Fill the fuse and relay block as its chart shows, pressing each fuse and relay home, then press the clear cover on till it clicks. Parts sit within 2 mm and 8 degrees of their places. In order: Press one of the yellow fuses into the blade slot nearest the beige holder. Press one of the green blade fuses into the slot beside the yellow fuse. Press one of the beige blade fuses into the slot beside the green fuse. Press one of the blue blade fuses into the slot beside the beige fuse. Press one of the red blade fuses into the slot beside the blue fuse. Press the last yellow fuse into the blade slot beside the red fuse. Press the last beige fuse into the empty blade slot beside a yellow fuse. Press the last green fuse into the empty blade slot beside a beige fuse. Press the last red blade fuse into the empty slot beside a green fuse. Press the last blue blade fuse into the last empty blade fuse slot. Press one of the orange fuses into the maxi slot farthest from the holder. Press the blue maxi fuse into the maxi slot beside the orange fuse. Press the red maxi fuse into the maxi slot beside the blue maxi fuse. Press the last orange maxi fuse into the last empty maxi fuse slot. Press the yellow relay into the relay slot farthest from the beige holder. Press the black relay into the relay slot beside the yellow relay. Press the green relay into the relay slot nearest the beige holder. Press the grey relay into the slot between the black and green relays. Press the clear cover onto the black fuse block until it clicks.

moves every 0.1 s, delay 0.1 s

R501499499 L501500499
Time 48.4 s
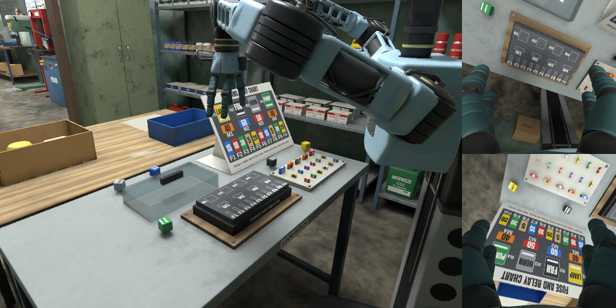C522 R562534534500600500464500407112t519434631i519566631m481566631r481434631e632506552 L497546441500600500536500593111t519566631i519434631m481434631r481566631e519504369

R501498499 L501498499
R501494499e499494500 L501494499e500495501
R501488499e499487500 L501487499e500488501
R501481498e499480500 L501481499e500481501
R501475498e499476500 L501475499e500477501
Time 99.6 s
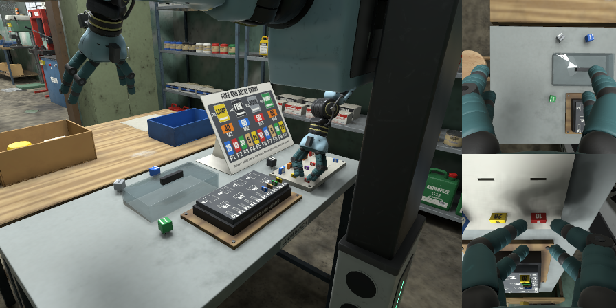C522 R560610471474592472574500433027t518479631i519522631m481521631r481479631e622503508 L428530417467589530567500574111t519566631i519434631m481434631r481566631e451482324

hold
hold
R500500500
Rt500505500i500494500m500494500r500505500
Rm500490500r500510500
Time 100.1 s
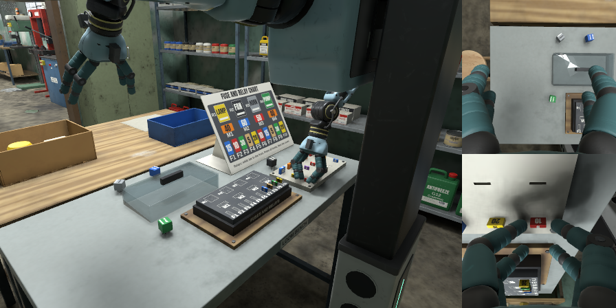C522 R560612471474593472574500433026t518479631i519522631m481521631r481479631e621504508 L428530417467589530567500574111t519566631i519434631m481434631r481566631e451482324

Rt500505500i500494500m500495500
R501500499t500505500i500494500m500495500r500505500
Rt500501499i500498499m500499499r500501499
Rt500515493i500477488m500478489r500520489
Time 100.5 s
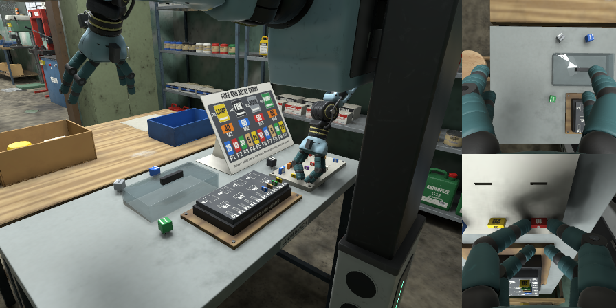C522 R560612472474593472574500433016t518484632i519516632m481514631r481487631e621504508 L428530417467589530567500574111t519566631i519434631m481434631r481566631e451482324

R501498499t500527484i500460473m500463474r500536475
R500488499t500531480i500455465m500460468r500539468
R499475499i500456465m500466471r500534471
R494461495t501530481i500455463m500465470r500535470
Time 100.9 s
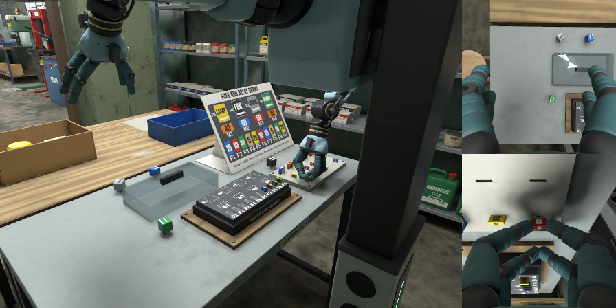C522 R560610471475593472574500433012t518487629i519515631m481505627r481495627e621504508 L428530417467589530567500574111t519566631i519434631m481434631r481566631e451482324

R487454488t501531481i500453460m500464468r500536468
R474461476t500531480i500453459m500464467r500536467
R462475466499499499500e478521509
R454488460i500453460e462539511
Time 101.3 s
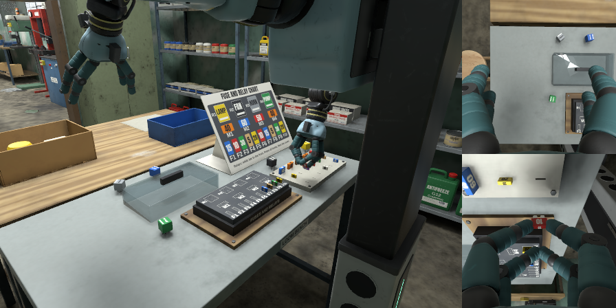C522 R554596466475593472574500433011t519487629i519515631m481505627r481496627e624498508 L428530417466589530567500574111t519566631i519434631m481434631r481566631e451482324

R451495458498499499500
R451498457498499499500
R451499457
R452499457499500499500
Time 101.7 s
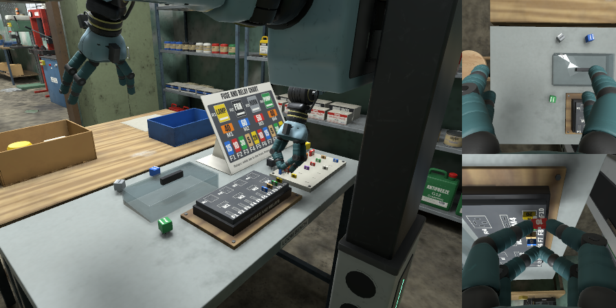C522 R537594452477593470575497434011t518487629i519515631m481505627r481496627e609513511 L428530417467589530567500574111t519566631i519434631m481434631r481566631e451482324

R454499459499500499500e442537487
R460502465
R469506472
R481513482
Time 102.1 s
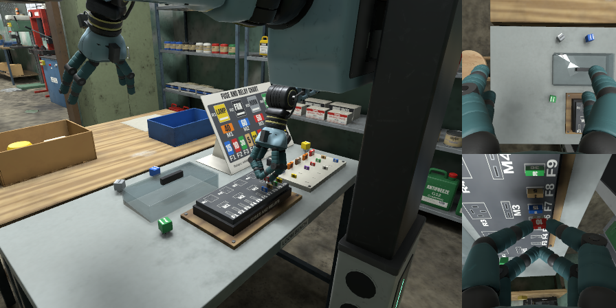C522 R520594438479593469575495434011t518487629i519515631m481505627r481496627e589527507 L428530417467589530567500574111t519566631i519434631m481434631r481566631e451482324

R491516491
R498513497
hold
hold
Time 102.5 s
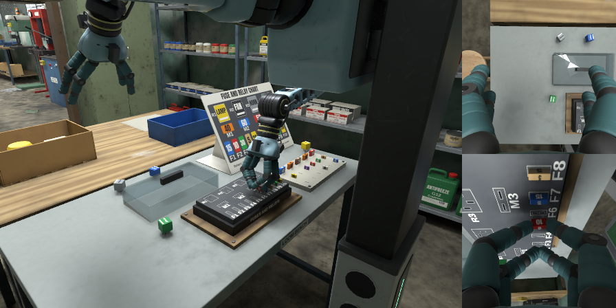C522 R517599434478593469575496434011t518487629i519515631m481505627r481496627e583532503 L428530416467589530567500574111t519566631i519434631m481434631r481566631e451482324

Rt501530481i500453459r500536468
hold
hold
hold
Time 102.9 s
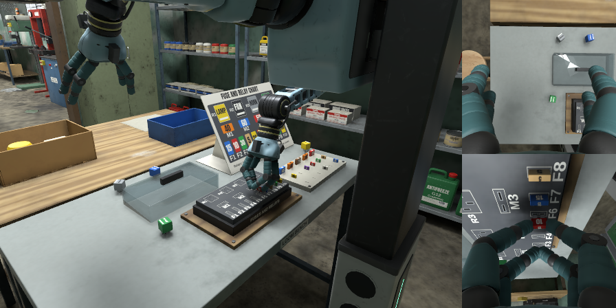C522 R516599434478592469575496434011t519487629i519515631m481505627r481496627e583532503 L428530417467589530567500574111t519566631i519434631m481434631r481566631e451482324

R502500501
hold
hold
hold
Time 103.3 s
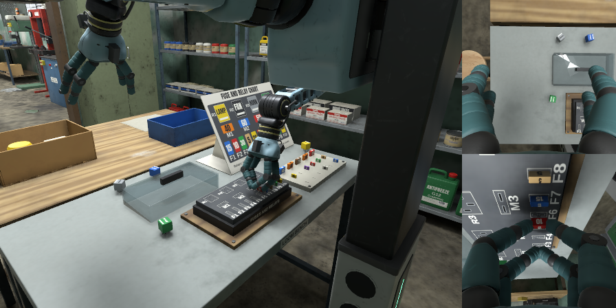C522 R517600435478592469575496434011t519487629i519515631m481505627r481496627e583532503 L428530417467589531567500574111t519566631i519434631m481434631r481566631e451482324

R501501499
R501502499
R500503498
R499503498
R500504498
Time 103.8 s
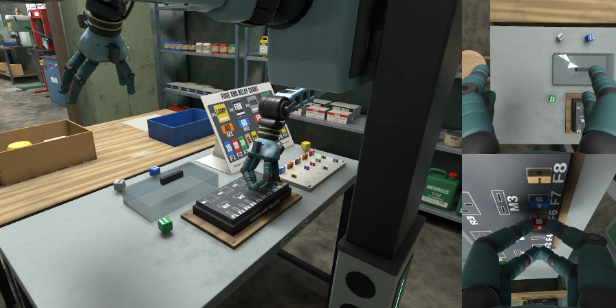C522 R516600434478592469575496434011t519487629i519515631m481505627r481496627e583533503 L428530417467589530567500574111t519566631i519434631m481434631r481566631e451482324

R501505500
R502505500
R502505500
hold
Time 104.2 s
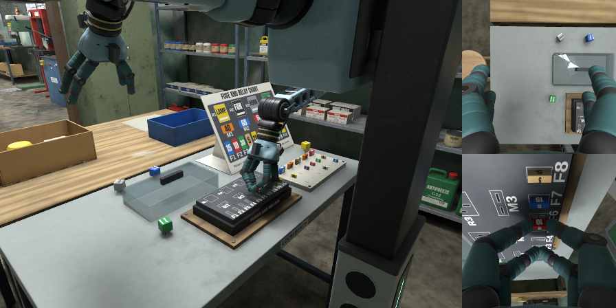C522 R516601434478592469575496434011t519487629i519515631m481505627r481496627e583533502 L428530416467589531567500574111t519566631i519434631m481434631r481566631e451482324

R501504500i500453458r500536467
hold
hold
R502505501
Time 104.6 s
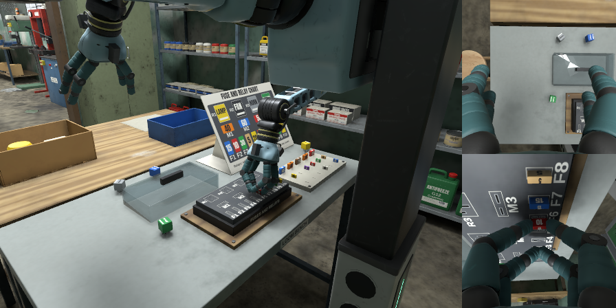C522 R516602434478593469575496434011t519487629i519515631m481505627r481496627e583533502 L428530416467589531567500574111t519566631i519434631m481434631r481566631e451482324

R502507501t500524487i500460471m500470477r500529477
R502506501t500509497i500484493m500489494r500511494
R501503500t500499500i500501500m500501500r500499500
R501499500t500497500i500503500m500503500r500497500
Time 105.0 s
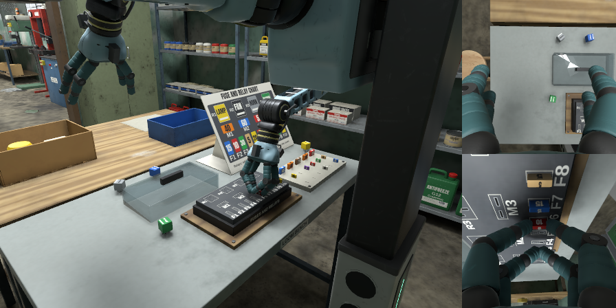C522 R516603434478593469575496434012t519487629i519515631m481505627r481495627e583533502 L428530416467589531567500574111t519566631i519434631m481434631r481566631e451482324

R501498500t500495500i500505500m500504500r500496500
R501493500i500503500m500503500r500497500
R500488501t500498500
R498487503t500499501i500502500m500508502r500492502
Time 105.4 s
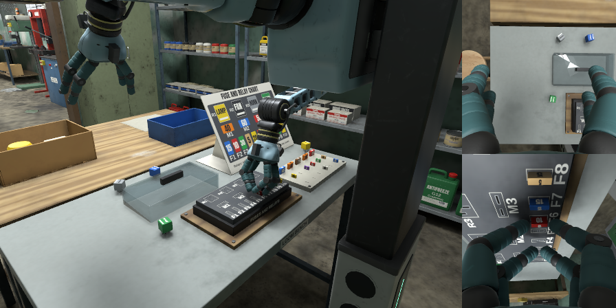C522 R516601434478592469575496434022t519482629i519520631m481509628r481491627e583533502 L428530417467589530567500574111t519566631i519434631m481434631r481566631e451483324

R495489506t500498501m500509503r500490503
R492494508t500498501m500509503r500490503
R491499509t500498501m500507502r500493502
R493504507
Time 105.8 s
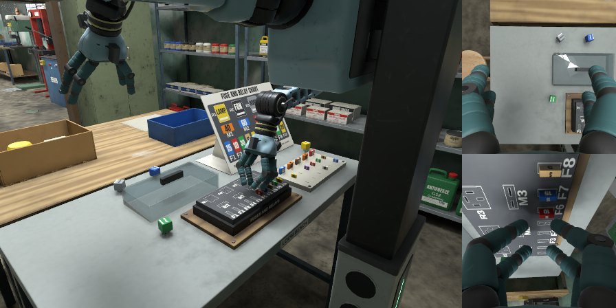C522 R514598436478592469575496434025t519480630i519521631m481518630r481482630e582532503 L428530417467589531567500574111t519566631i519434631m481434631r481566631e451482324

R497508504e496499501
R500509501
R501508500r500499500
R502508500
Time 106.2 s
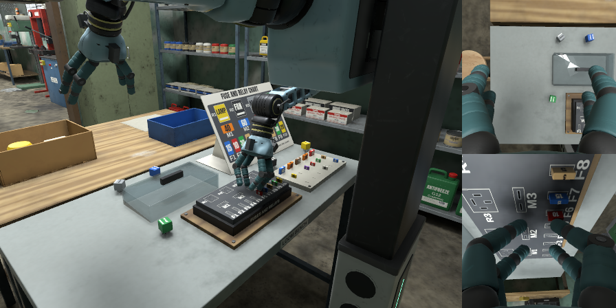C522 R513600438478592469575495434026t519479631i519521630m481521631r481479631e581531504 L428530416467589531567500574111t519566631i519434631m481434631r481566631e451482324

R501505501
R502494503i500502502
R505483507i500503503
R517479518
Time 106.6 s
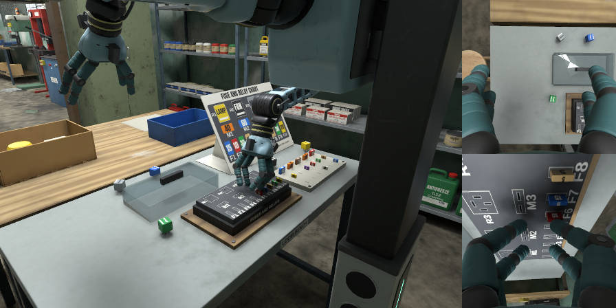C522 R513599438479593469575495434026t519479631i519521630m481521631r481479631e581531504 L428530417467589530567500574111t519566631i519434631m481434631r481566631e451482324

R531484532
R541492542501500501500i500499499
R545497546501500501500i500499499e552462516
R545499547501500501500e552459511
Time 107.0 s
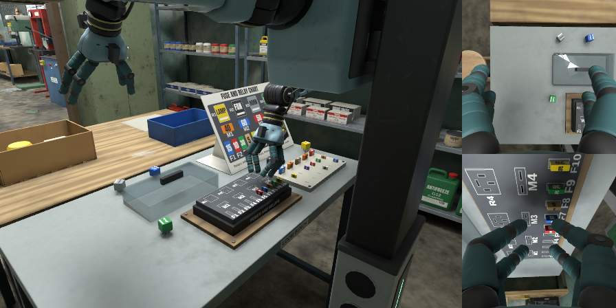C522 R523594449477593470575497434027t519479631i519522631m481521631r481479631e592524509 L428530416467589531567500574111t519566631i519434631m481434631r481566631e451483323

R544500546501501501500e550458506
R543501546501501501500e548458501
R542502546501501501500
R539507542501501501500
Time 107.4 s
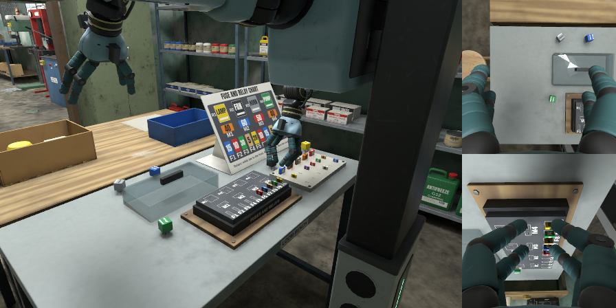C522 R538594466476592471575499433027t519479631i519522631m481521631r481479631e611509512 L428530417467589531567500574111t519566631i519434631m481434631r481566631e451482324

R534513536
R525522526501500501500
R517527517
R509529509
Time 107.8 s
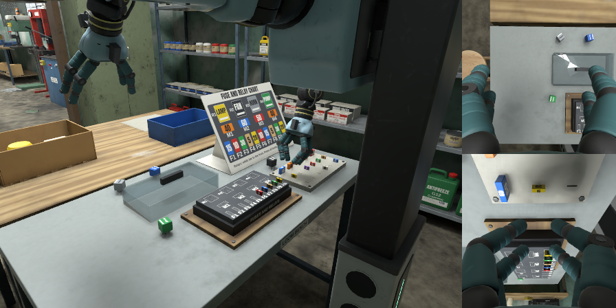C522 R549599478474592472574500433027t519479631i519522631m481521631r481479631e620500510 L428530417467589531567500574111t519566631i519434631m481434631r481566631e451482324

R505527504
R502518501
hold
hold
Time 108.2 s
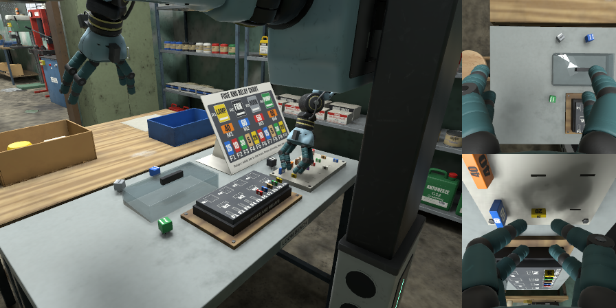C522 R551608480474592472574500433027t519479631i519522631m481521631r481479631e618504510 L428530417467589530567500574111t519566631i519434631m481434631r481566631e451482324

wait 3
R500500499
hold
R500500499
hold
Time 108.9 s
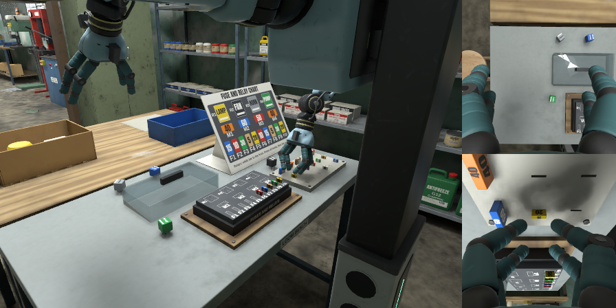C522 R551608480474592472574500433027t519479631i519522631m481521631r481479631e618504510 L428530417467589530567500574111t519566631i519434631m481434631r481566631e451482324

hold
R500505499
R500511499
R501512499
R501509500
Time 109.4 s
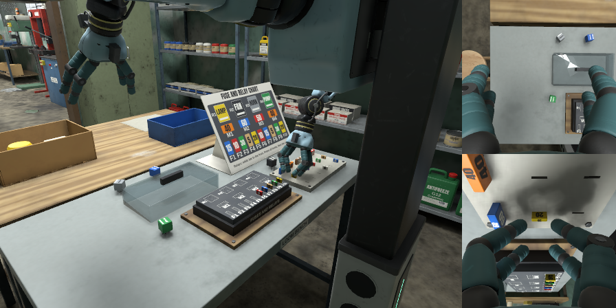C522 R551610480474592472574500433027t519479631i519522631m481521631r481479631e617505510 L428530417467589530567500574111t519566631i519434631m481434631r481566631e451482324

hold
hold
R501500499
Rt500506500i500494500m500494500r500505500
Rt500504499i500494499m500494499r500506499
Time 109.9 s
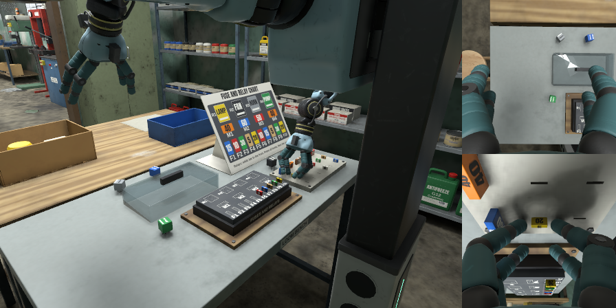C522 R551612480474592472574500433027t519479631i519522631m481521631r481479631e617507510 L428530417467589530567500574111t519566631i519434631m481434631r481566631e451482324

Rt500516494i500475490m500475490r500525490
Rt500505500i500496500m500495500r500504500
Rt500498501i500503501m500499502r500501502
Rt500505499i500490497m500497500r500503500
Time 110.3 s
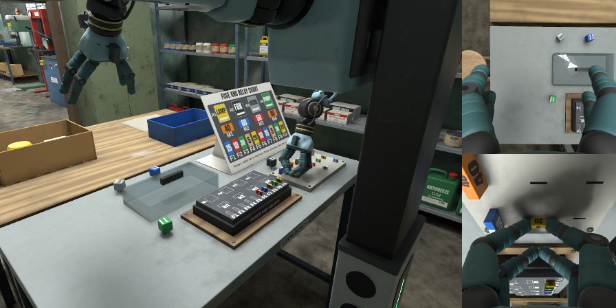C522 R551612480474592472574500433014t519484630i519515630m481506627r481493627e617507510 L428530417467589530567500574111t519566631i519434631m481434631r481566631e451482324

Rt500520489i500467481m500474483r500526484
Rt500532479i500454462m500459463r500541464
R501498499t500533478i500455461r500537465
R501488499t500532479i500453459m500463465r500538465
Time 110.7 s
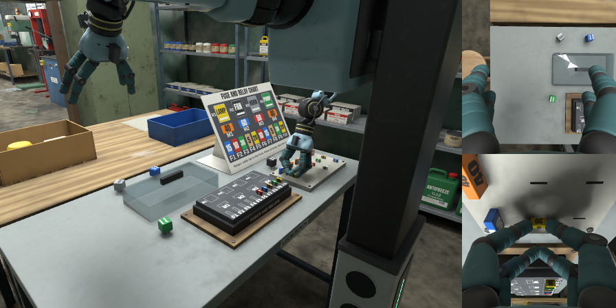C522 R551612480474592472574500433012t519486629i519514630m481504627r481495627e617507510 L428530417467589530567500574111t519566631i519434631m481434631r481566631e451482324

R500477499t500532479i500452456m500462463r500538463
R497463495t500532478i500452455m500462462r500539462
R492455488
R482461475
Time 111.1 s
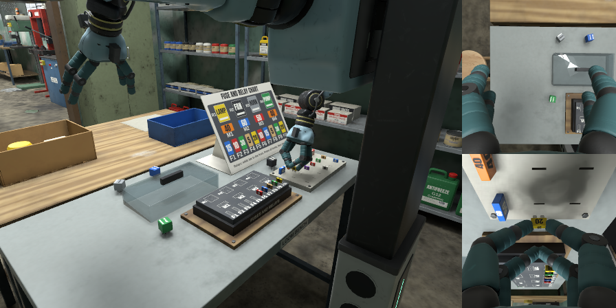C522 R550603479474593472574501433011t519487629i519514630m481504627r481495627e619503510 L428530417467589530567500574111t519566631i519434631m481434631r481566631e451482324

R472473463499499499500e484512506
R466486454e469527508
R463494452
R463498451499500499500
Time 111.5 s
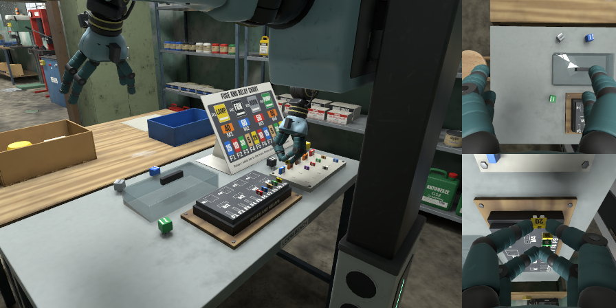C522 R540594466476593471575499433011t519487629i519514630m481504627r481495627e616505511 L428530417467589530567500574111t519566631i519434631m481434631r481566631e451482324

R463499450499500499500
R464499450499499499500
R464499450
R464499452499499500500e449534483
